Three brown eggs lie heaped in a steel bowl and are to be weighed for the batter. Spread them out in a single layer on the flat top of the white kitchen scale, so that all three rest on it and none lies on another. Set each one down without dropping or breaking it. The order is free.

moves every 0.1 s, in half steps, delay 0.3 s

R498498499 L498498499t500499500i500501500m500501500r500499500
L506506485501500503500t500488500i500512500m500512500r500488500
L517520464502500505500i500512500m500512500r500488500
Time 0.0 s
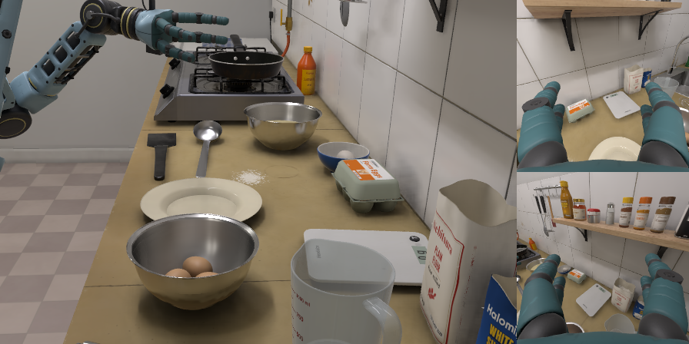C522 R498491392577511563564495423111t519434631i519566631m481566631r481434631e440551322 L477535500593511464463511408112t519566631i519434631m481434631r481566631e367579525

L536534439504502512500t500489500i500511500m500511500r500489500
L554544420505504519500t500489500i500511500m500511500r500489500
L565550410507504525500t500489500i500511500m500511500r500489500e593480527
R498500499 L565554403508504529500t500489500i500511500m500511500r500489500e609484514
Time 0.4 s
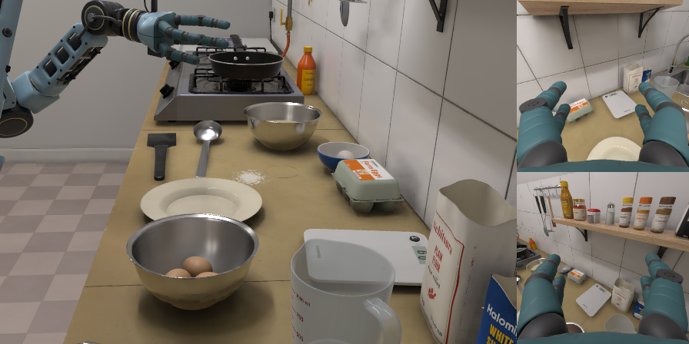C522 R498491392577511563564495423111t519434631i519566631m481566631r481434631e440551322 L479538496592514464462511408093t519554631i519445631m481445631r481555631e370578526

L553556396509504532500t500489500i500511500m500511500r500489500e612492496
L536556390511504532500t500490500i500511500m500511500r500489500e610498480
L517556384511504532500t500496500i500504500m500504500r500496500e601506463
L503556380511504532500t500497500i500504500m500504500r500496500e596510450
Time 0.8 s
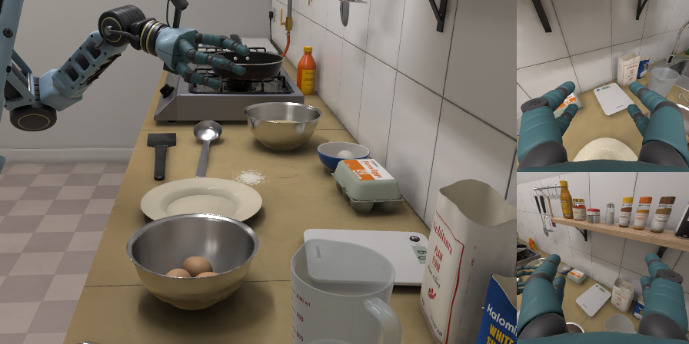C522 R499491392577511563564495423111t519434631i519566631m481566631r481434631e440551322 L490547480588529463459508409067t519541631i519457631m481457631r481543631e386575529

L493554379509504532500t500496499i500505499m500505499r500495499e589512441
L484554379509506532500t500489498i500516497m500516497r500484497e581512434
L478554379509506532500t500496499i500506499m500506499r500494499e574512429
L474552379509506532500t500503500i500498500m500498500r500502500e568510422
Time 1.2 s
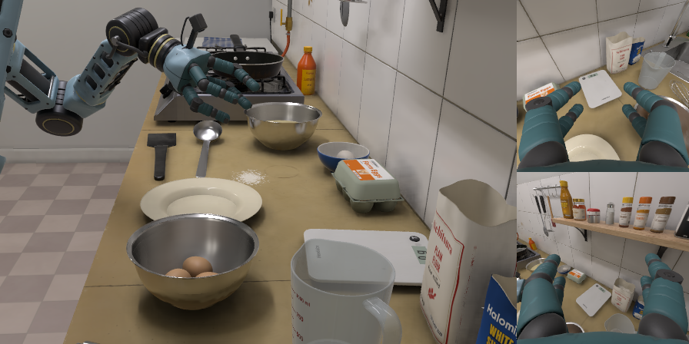C522 R498491392577511563564495423111t519434631i519566631m481566631r481434631e440551322 L492556463582545463456506410056t519535631i519463631m481463631r481537632e398576524

L473552381509504532500t500506501i500494501m500494501r500506501e564508418
L472552383508504529500e559502418
L477558387507504525500e553492438
L480564395505504519500e547482459
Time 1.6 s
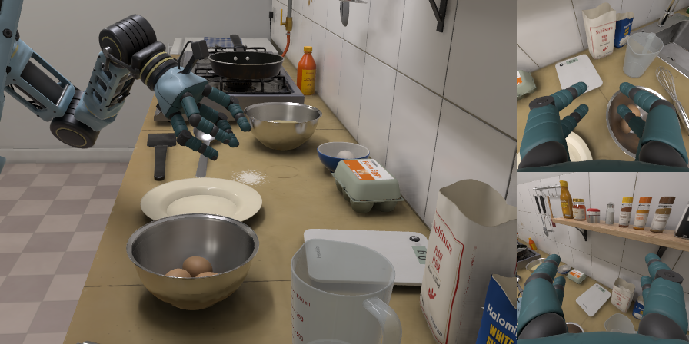C522 R499491392577511563564495423111t519434631i519566631m481566631r481434631e440551322 L489567440570562464453502412048t519533631i519468631m481468631r481532631e414579509

L487566419e530484480
L492566451500502506500
L496552479
L496532494
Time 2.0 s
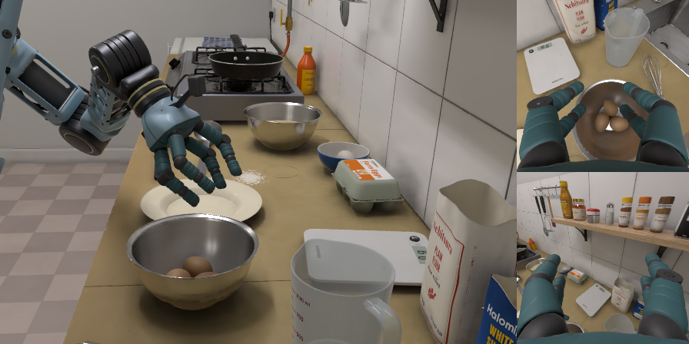C522 R499491392577511563564495423111t519434631i519566631m481566631r481434631e440551322 L485577422561572466452500412051t519534631i519467631m481467631r481533631e422577500

L498512499
hold
hold
hold
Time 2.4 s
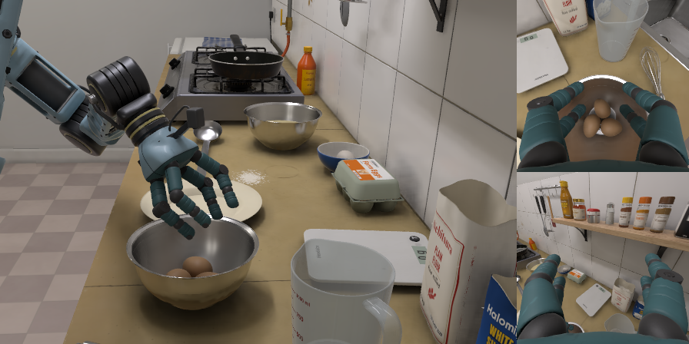C522 R498491392577511563564495423111t519434631i519566631m481566631r481434631e440551322 L485584419560572466451499413051t519534631i519467631m481467631r481533631e421578500

hold
hold
L497498503
L497496503
hold
L497498503
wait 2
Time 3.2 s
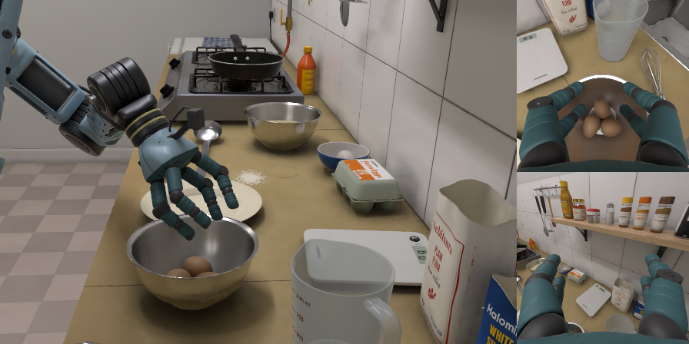C522 R499491392577511563564495423111t519434631i519566631m481566631r481434631e440551322 L485584420560572465451499413051t519534631i519467631m481467631r481533631e421578500

hold
L497498501e505494504
Le521470522
Le537444541
Le548420552
Le549410550
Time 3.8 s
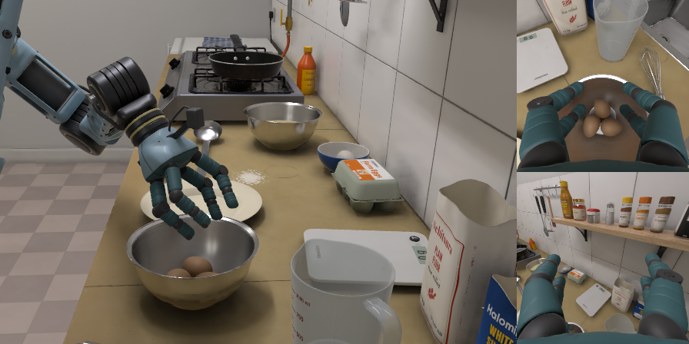C522 R499491392577511563564495423111t519434631i519566631m481566631r481434631e440551322 L485584420560572465451499413051t519534631i519467631m481467631r481533631e421576501

Le545404544
Le541400536
Le534408527
hold
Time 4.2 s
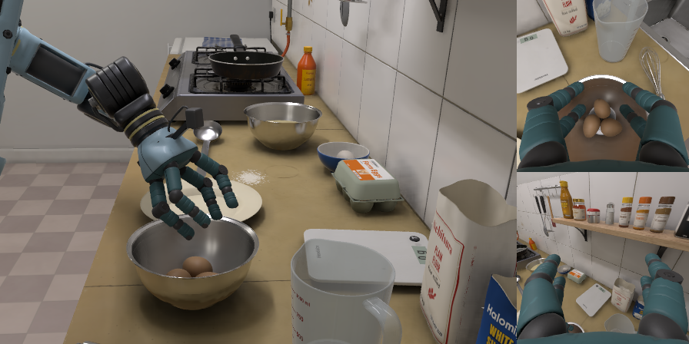C522 R499491392577511563564495423111t519434631i519566631m481566631r481434631e440551322 L485584420560572466451499413051t519534631i519467631m481467631r481533631e427567507

hold
hold
hold
L503528499
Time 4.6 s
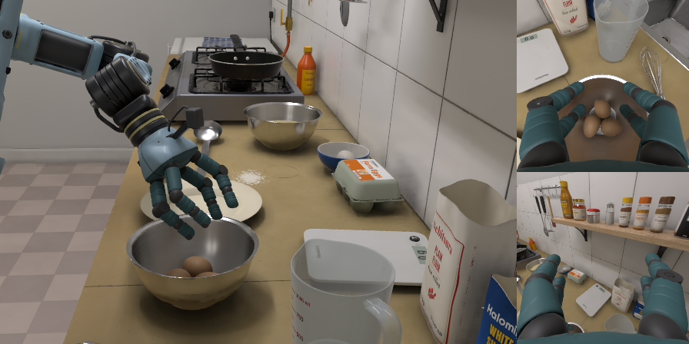C522 R499491392577511563564495423111t519434631i519566631m481566631r481434631e440551322 L485584420560572466451499413051t519534631i519467631m481467631r481533631e433552513

L506558496498498499500
L509586495
L509596495496498498500
L505592498
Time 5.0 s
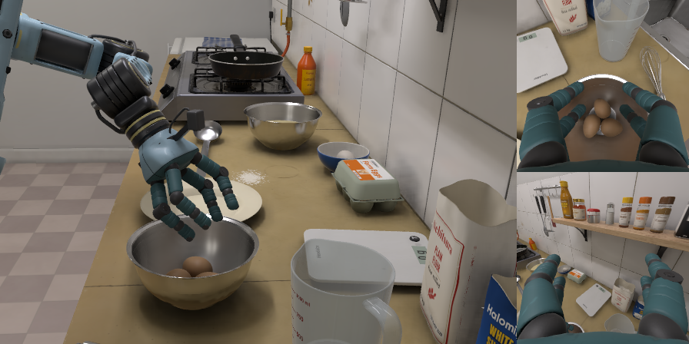C522 R498491392577511563564495423111t519434631i519566631m481566631r481434631e440551322 L485586420560572466451499413051t519534631i519467631m481467631r481533631e433552513

L501580498
L498560499
L497544501t500494500i500506500m500506500r500494500
L497524501t500488500i500512500m500512500r500488500
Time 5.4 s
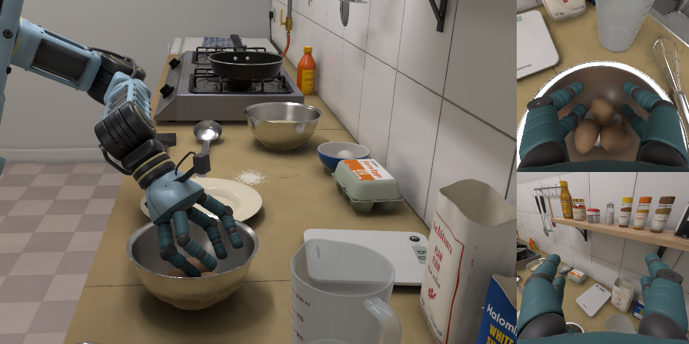C522 R499491392577511563564495423111t519434631i519566631m481566631r481434631e440551322 L487603419561572465452498412051t519534631i519467631m481466631r481533631e430560511

Lt500488500i500512500m500512500r500488500
Lt500488500i500512500m500512500r500488500
Lt500500499i500501499m500503499r500497499
Lt500499498i500503498m500509497r500492497
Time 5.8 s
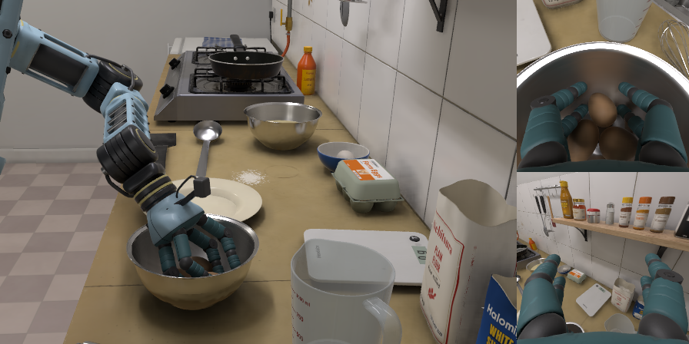C522 R499491392577511563564495423111t519434631i519566631m481566631r481434631e440551322 L487609418561571465452498412037t519526631i519473631m481472631r481528631e429562510

Lt500497498i500507497m500514496r500486496
Lt500494498i500510496m500516495r500484495
Li500508498
hold
L497490501e506490500
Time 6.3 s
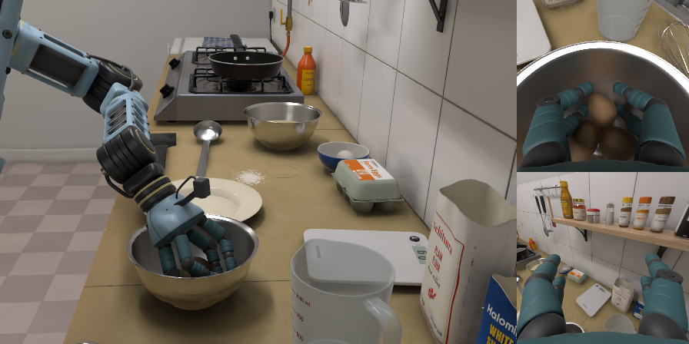C522 R499491392577511563564495423111t519434631i519566631m481566631r481434631e440551322 L487609418561571465452498412023t519520629i519481629m481473631r481527631e429562510

L497474501
L498450504
L500426504
L514406514500498500500
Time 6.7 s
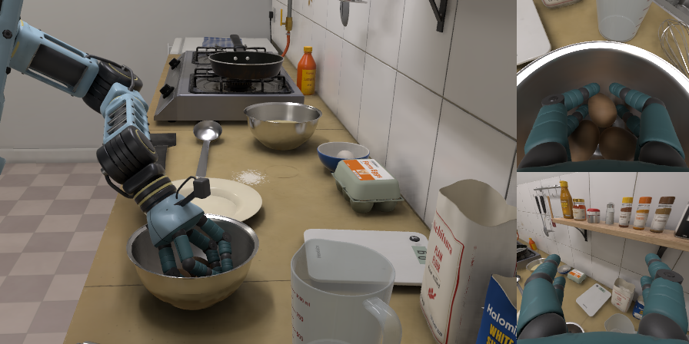C522 R499491392577511563564495423111t519434631i519566631m481566631r481434631e440551322 L487609418561571465452498412011t519516628i519488627m481473631r481526631e429562510

L532396528502496501500
L557404547501494503500
L578422562503492503500
L597448574503492503500
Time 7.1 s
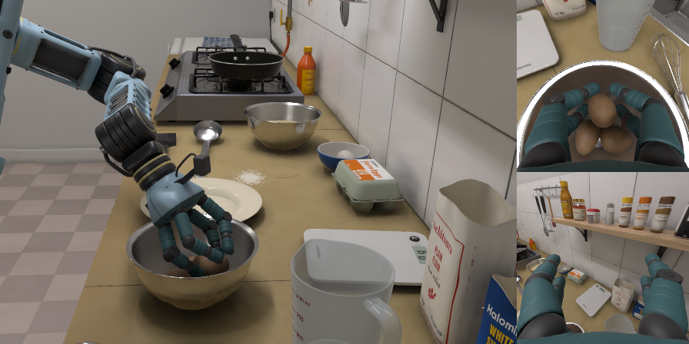C522 R499491392577511563564495423111t519434631i519566631m481566631r481434631e440551322 L487598419561571465452498412011t519516628i519489627m481473631r481526631e431557512

L605468582503490503500
L609484583503490503500
L610496586503490503500
L609508583503490503500
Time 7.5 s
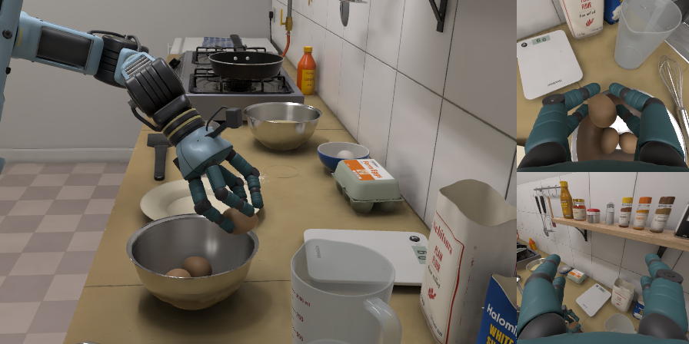C522 R499491392577511563564495423111t519434631i519566631m481566631r481434631e440551322 L499585428561573469456498410011t519516628i519489627m481473631r481526631e433549515

L608518585506490502500
L603530581506492502500
L598540579504492502500
L580550563
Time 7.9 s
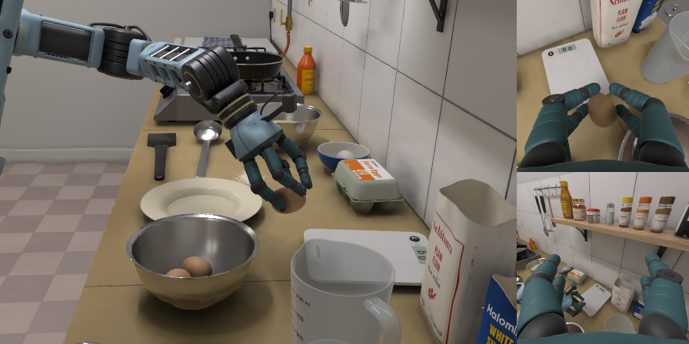C522 R499491392577511563564495423111t519434631i519566631m481566631r481434631e440551322 L521584443560575474461498408011t519516628i519489627m481473631r481526631e435545514

L554558543
L525552523
L506534511
hold
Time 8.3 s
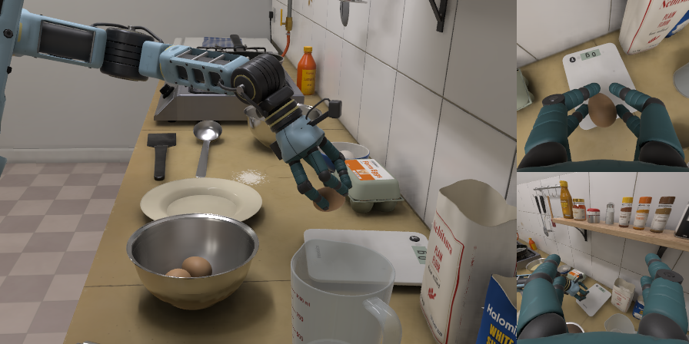C522 R499491392577511563564495423111t519434631i519566631m481566631r481434631e440551322 L537591455560577477465499406011t519516628i519489627m481473631r481526631e438546508

L497504501
hold
hold
hold
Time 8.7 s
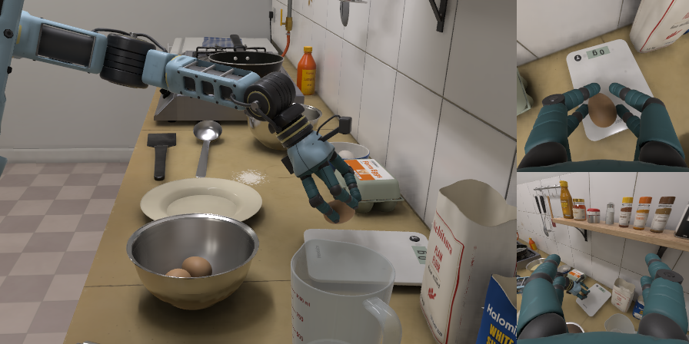C522 R499491392577511563564495423111t519434631i519566631m481566631r481434631e440551322 L539596457560577477465499406011t519516628i519489627m481473631r481526631e438547506

hold
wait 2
L497516501
L497532501
L497542501
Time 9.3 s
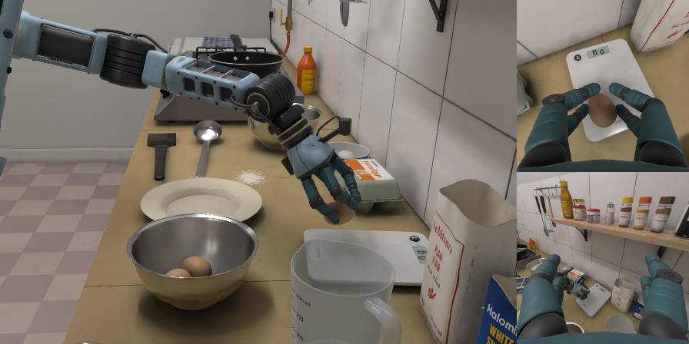C522 R499491392577511563564495423111t519434631i519566631m481566631r481434631e440551322 L539597457560577477465500406011t519516628i519489627m481473631r481526631e438547506

L497540501
L496530500
L496522500
L496512500
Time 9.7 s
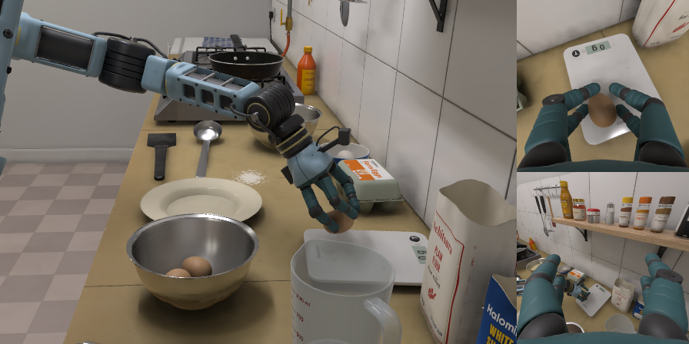C522 R499491392577511563564495423111t519434631i519566631m481566631r481434631e440551322 L539602457560577478465500406011t519516628i519489627m481473631r481526631e438550505

hold
hold
hold
hold
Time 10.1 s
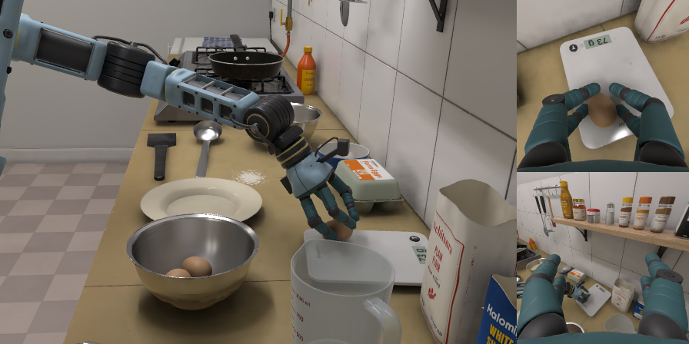C522 R498491392577511563564495423111t519434631i519566631m481566631r481434631e440551322 L539605457560577478465500406011t519516628i519489627m481473631r481526631e438551504

hold
L497498501t500502501i500498501m500514497r500487497
L497496501t500508502i500490503m500506499r500495499
Lt500515502i500481503m500496500r500504500
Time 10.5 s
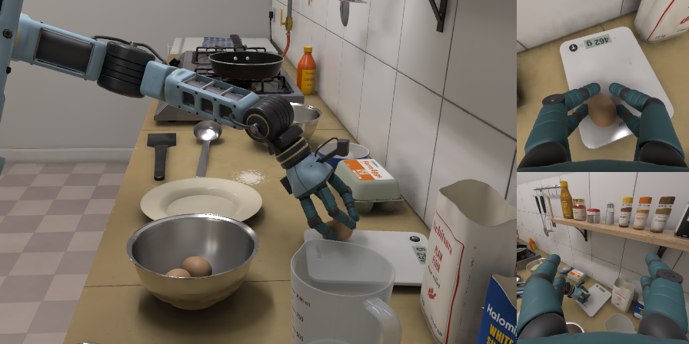C522 R499491392577511563564495423111t519434631i519566631m481566631r481434631e440551322 L539605457560577478465500406011t519516628i519489627m481473631r481526631e438551504

Lt500516502i500480503m500493500r500508500
Lm500493500r500508500
hold
Lm500498500r500502500
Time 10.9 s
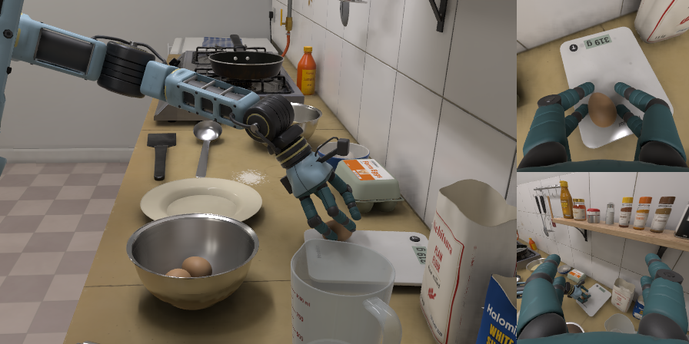C522 R499491392577511563564495423111t519434631i519566631m481566631r481434631e440551322 L539605457560577478465500406039t519529631i519474631m481470631r481529631e438551504

Li500498500
hold
hold
hold
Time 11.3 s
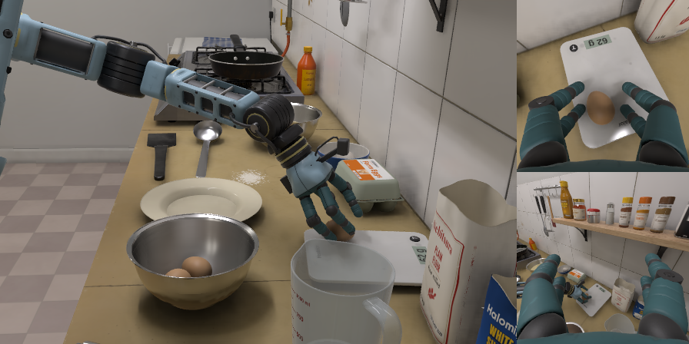C522 R499491392577511563564495423111t519434631i519566631m481566631r481434631e440551322 L539605457560577478465500406051t519534631i519467631m481466631r481534631e438551504

L498480499
L494460498
L484432491499506502500
L467418485498514504500
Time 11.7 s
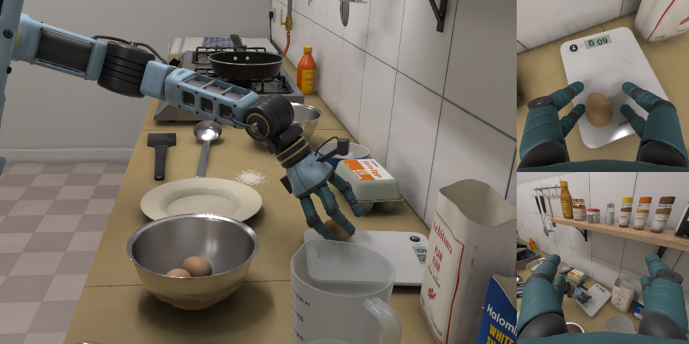C522 R499491392577511563564495423111t519434631i519566631m481566631r481434631e440551322 L539605457560577478465500406051t519534631i519466631m481466631r481534631e438551504

L453418477496526505500
L442430468493536508500
L435444463492544510500
L432454461491548511500
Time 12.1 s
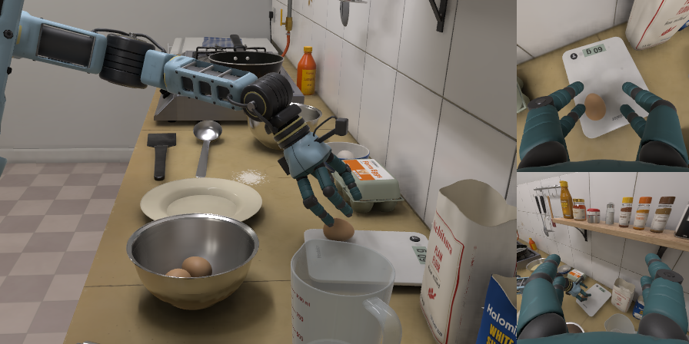C522 R499491392577511563564495423111t519434631i519566631m481566631r481434631e440551322 L535593455558577473460499409052t519534631i519466631m481466631r481534631e437546509

L430462461491550511500
L429468458490550513500
L429472458490550513500
L427476457490550513500
